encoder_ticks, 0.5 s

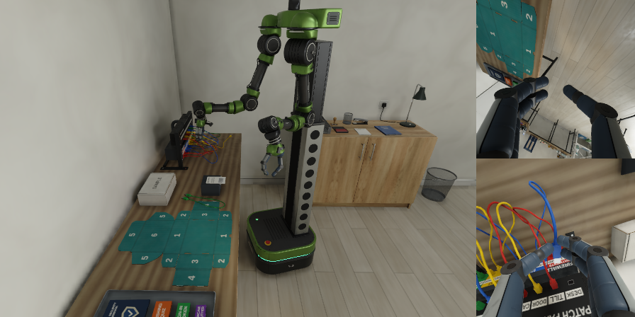R joints -6 15 81 -34 -109 -62, 555 -223 994, 14 3 -99, 45 89 9, 6, tips 0 -11 145, 12 10 147, -12 14 147. L joints 33 -23 128 -28 -111 -35, 282 428 1050, 33 34 -88, -94 6 -33, 22, tips 0 20 146, 12 -19 147, -12 -19 147. Torso joints 836. Base. Camera 691 1462 1706, -21 -86 -46, -97 24 -1
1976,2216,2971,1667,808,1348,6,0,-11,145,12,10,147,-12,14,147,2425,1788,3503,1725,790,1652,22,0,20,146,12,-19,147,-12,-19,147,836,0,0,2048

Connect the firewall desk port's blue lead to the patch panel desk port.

1977,2336,2762,1600,954,1226,0,0,4,138,12,-2,141,-12,1,142,2426,1786,3504,1726,791,1651,22,0,20,146,12,-19,147,-12,-19,147,836,0,0,2048
